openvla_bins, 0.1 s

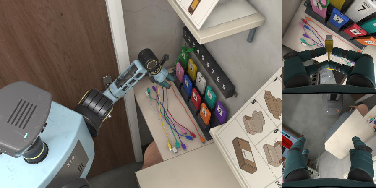R -86 311 619, 6 60 80, 49 -72 50, 112, tips 19 -66 131, 19 66 131, -19 66 131, -19 -66 131. L 112 -53 1324, 38 40 84, 75 40 -53, 9, tips 19 13 107, 19 -13 107, -19 -6 107, -19 5 107. Base. Camera 1240, -6 -60 -80

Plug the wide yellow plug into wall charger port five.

128 128 128 128 128 128 255 128 128 128 128 128 128 128 128 128 128 128 128 131 121 114 142 145 139 0 128 128 128 128 128 128 128 128 128 128 128 128 128 128 128
